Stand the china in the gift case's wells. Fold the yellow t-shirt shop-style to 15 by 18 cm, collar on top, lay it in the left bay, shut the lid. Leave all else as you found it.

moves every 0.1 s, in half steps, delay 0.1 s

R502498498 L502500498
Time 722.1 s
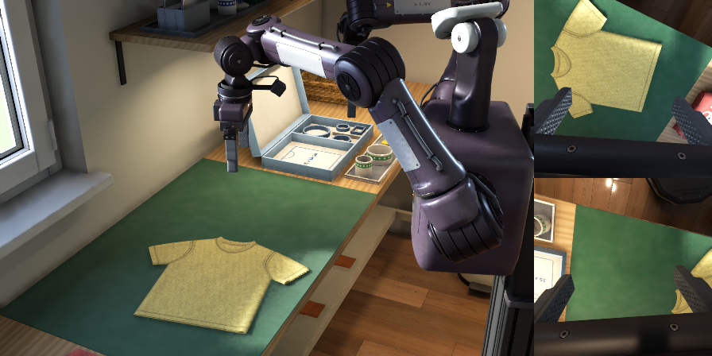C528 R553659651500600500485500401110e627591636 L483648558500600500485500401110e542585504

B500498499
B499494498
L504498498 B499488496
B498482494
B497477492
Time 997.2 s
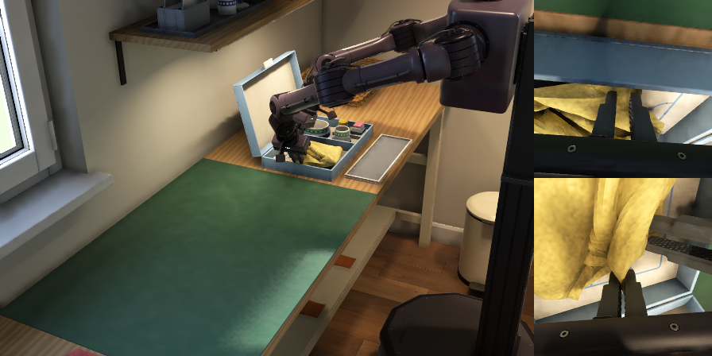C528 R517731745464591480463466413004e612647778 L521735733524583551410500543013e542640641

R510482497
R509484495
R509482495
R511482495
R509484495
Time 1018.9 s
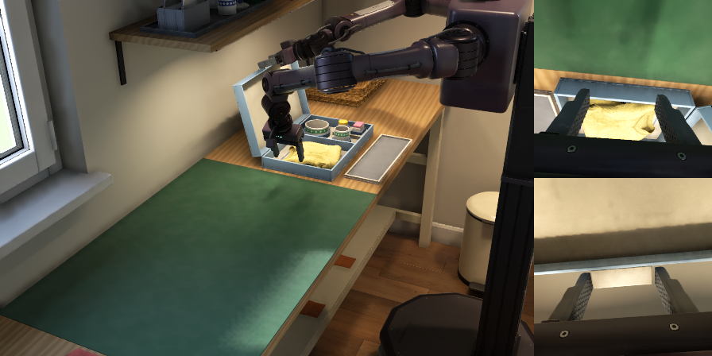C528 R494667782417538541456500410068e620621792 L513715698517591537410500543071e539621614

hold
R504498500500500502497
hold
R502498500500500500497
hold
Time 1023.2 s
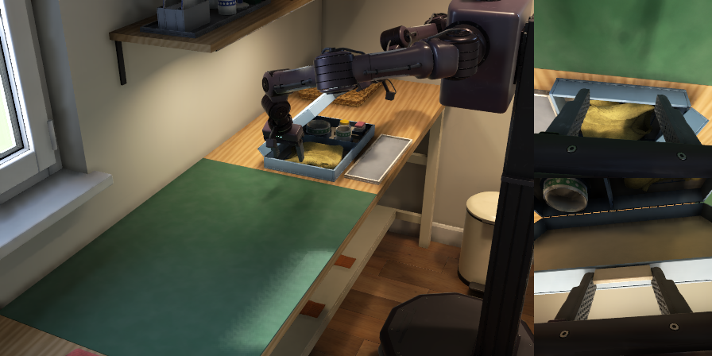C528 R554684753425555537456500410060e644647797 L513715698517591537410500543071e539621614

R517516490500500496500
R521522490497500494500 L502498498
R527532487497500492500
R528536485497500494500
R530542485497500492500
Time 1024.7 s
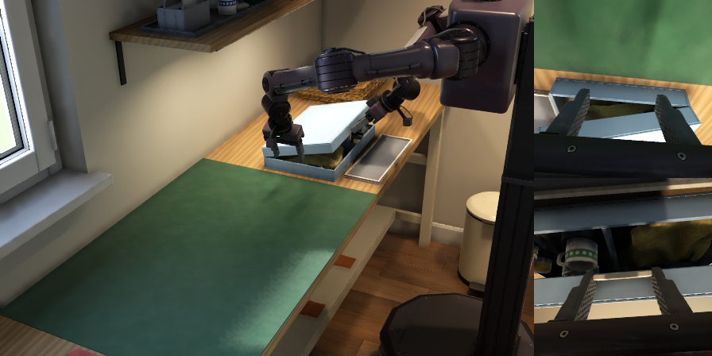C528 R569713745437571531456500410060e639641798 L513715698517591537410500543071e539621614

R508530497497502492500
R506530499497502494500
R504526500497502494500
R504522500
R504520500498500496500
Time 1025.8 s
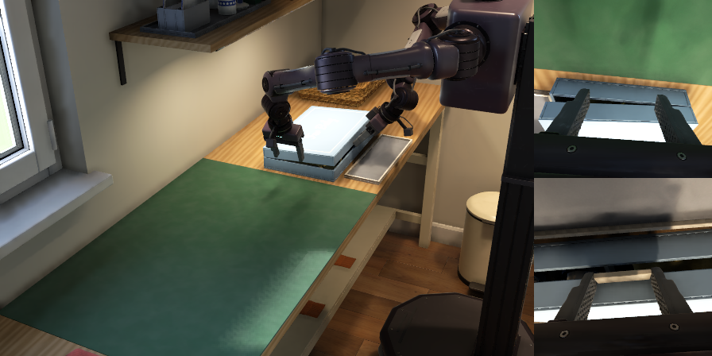C528 R571724744442576529456500410060e635639797 L513715698517591537410500543071e539621614

R502502502500500498500
R502504502
R502506502
R502510502500500498500
R502512502500500496500
R502512502
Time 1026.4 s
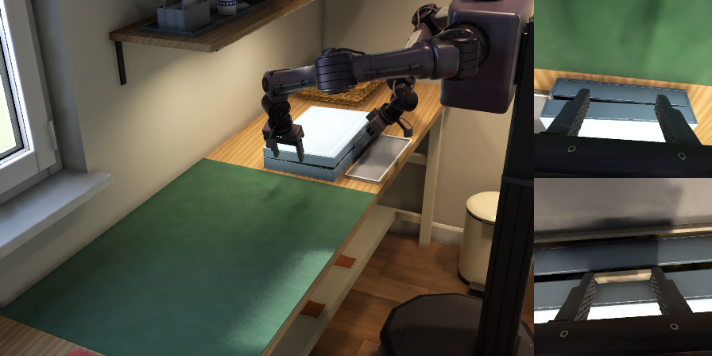C528 R571725744442577529456500410060e634639797 L513715698517591537410500543071e539621614

R502510502498500498500
R502508502
R502506502500500498500
R502506502
R502506502500500498500
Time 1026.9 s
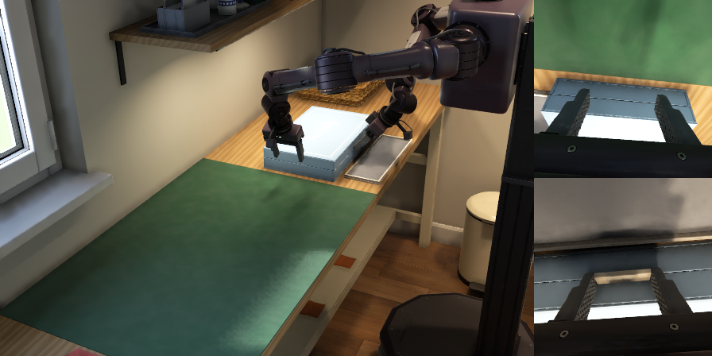C528 R571728744444578528456500410060e634639796 L513715698517591537410500543071e539621614

hold
R502508502
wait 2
R502504502
R502502502
hold
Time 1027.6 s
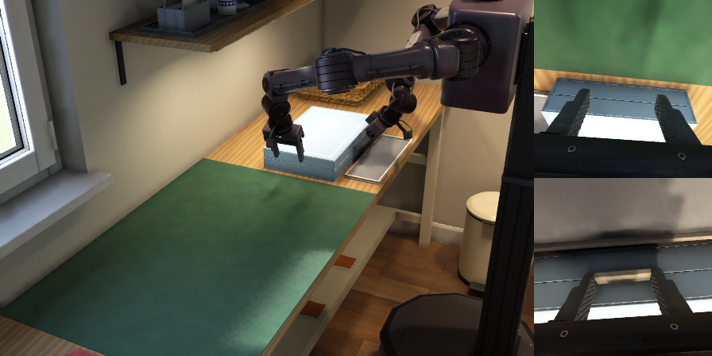C528 R571728744444578528456500410060e634640796 L513715698517591537410500543071e539621614

R502502502500500498500
hold
hold
R502502502500500500525
hold
hold
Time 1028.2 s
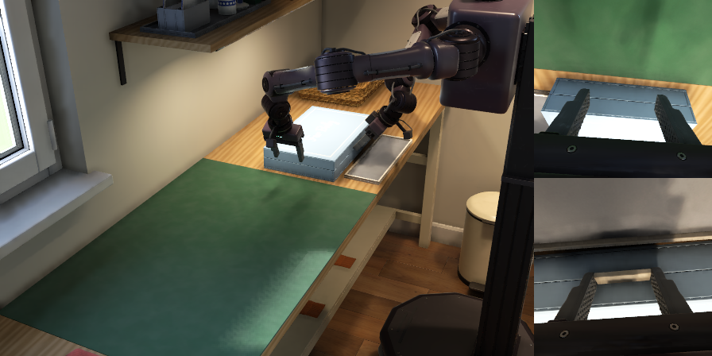C528 R571728744444578528456500410060e634640796 L513715698517591537410500543071e539621614

hold
hold
hold
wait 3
R502496498 L504498498
R506492497 L504496496500500500504
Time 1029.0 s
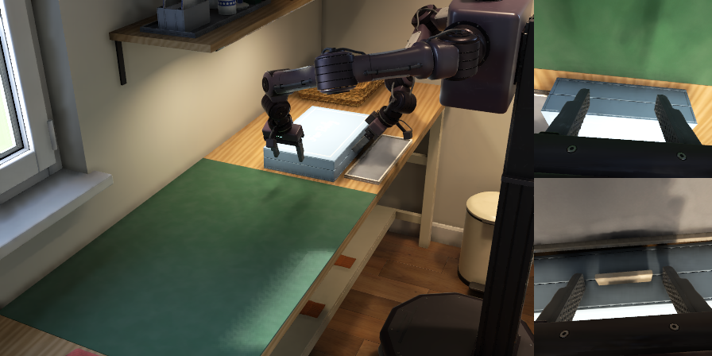C528 R571728744444578528456500410085e634640797 L513715698517591537410500543071e539621614

R509486495 L505492489498500500500
R513482494500500500503e510506501 L506488485498500502508
R517478494 L508486483498500502500
R517472490500500500506 L510484481496500500506
R517470494500500498500e546544497 L509482477496500502500
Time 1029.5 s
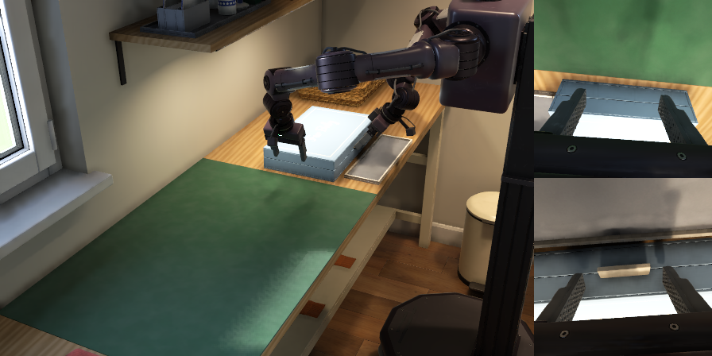C528 R574724743444578527456500410085e637642797 L514713695517592536410500543079e540620611

R520468500498500496510e562554493 L513480474496500502506
R523462507497500492500e551562484 L517480470496500504500
R520460514495500491505e524548479 L517478470495500507506
R516464516495500491500e480488502 L515480470494500505500
R514470517497500490500e448428524 L511482475496500504500
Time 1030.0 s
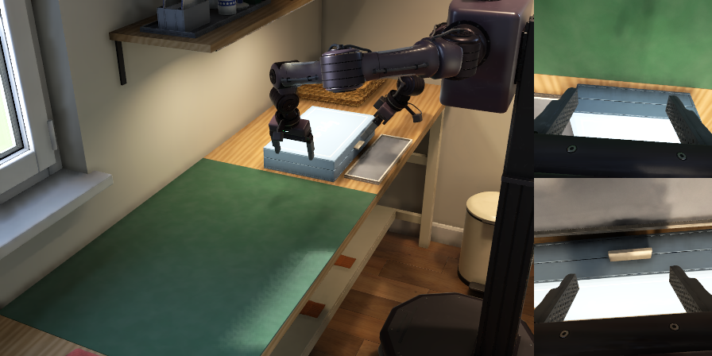C528 R579715744449582525456500410100e649655794 L517708688513594532410498543097e542616604

R512472519497500490500e459414527 L511484477496500504500
R516468520495502489505e483424524 L513484472496500504507
R523458526492500485500e502426522 L518476466495500507500
R525454525492500485504e514428521 L522474463493498507504
R523460522494500487500e518444516 L520476466495498507500
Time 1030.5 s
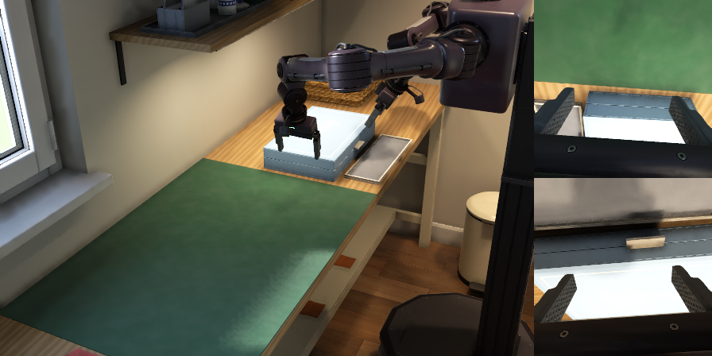C528 R583706749458588520457500410105e643635801 L520703680508596528410495543104e546614596

R516468518495500489500e519460510 L513482474496500504500
R510480513495500491500e515474506 L508490483496500502500
R505488508e508486503 L505494489498500502500
hold
hold
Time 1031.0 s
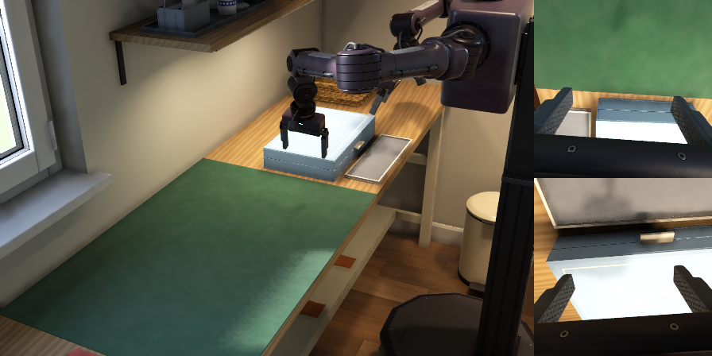C528 R587699754466593516457500410109e648625804 L523699673504597525410493542108e549612590

hold
hold
L502498500
hold
hold
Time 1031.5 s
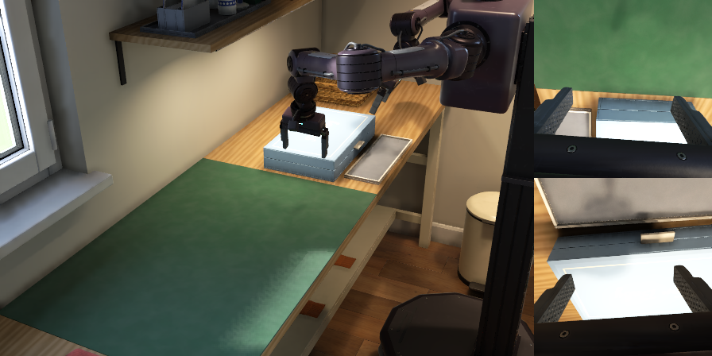C528 R587699754466593516457500410109e648625804 L523699673504597525410493542108e549612590

hold
hold
hold
hold
hold
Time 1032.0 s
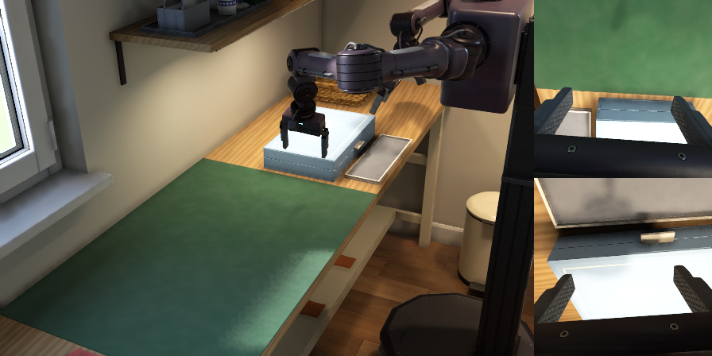C528 R587699754466593516457500410109e648625804 L523699673504597525410493542108e549612590

done
